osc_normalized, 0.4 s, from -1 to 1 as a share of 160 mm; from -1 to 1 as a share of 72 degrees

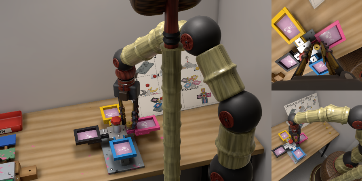R 457 273 107, 0 0 -100, -40 -92 0, 32. Camera -799 341 1059, 84 -7 -54, -11 -99 -5

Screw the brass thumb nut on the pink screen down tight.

[-0.003, 0.001, -0.003, -0.001, 0.001, -0.629, 0.73]
